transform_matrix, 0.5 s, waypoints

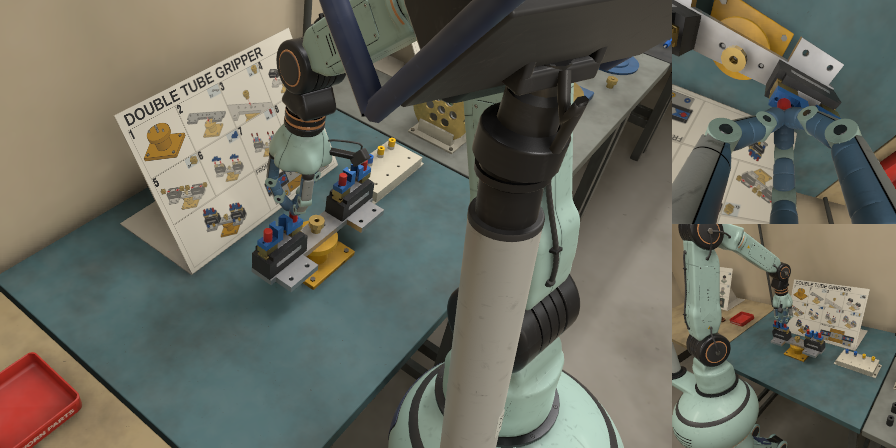R 361 -57 177, 3 5 -100, 3 100 6, 0, tips 0 -7 147, 6 4 147, -7 4 147. Base. Camera -125 570 889, 39 -61 -69, -79 -60 8
matrix: -0.999 0.034 0.029 0.361 0.036 0.998 0.055 -0.057 -0.027 0.056 -0.998 0.177; gripper: 0.000; thumb: 0.000 -0.007 0.147; index: 0.006 0.004 0.147; middle: -0.007 0.004 0.147
base: 0.000 0.000 0.000

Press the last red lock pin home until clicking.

matrix: -0.999 0.034 0.029 0.361 0.036 0.998 0.054 -0.057 -0.028 0.055 -0.998 0.165; thumb: 0.000 -0.002 0.145; index: 0.000 0.000 0.144; middle: -0.001 0.000 0.144
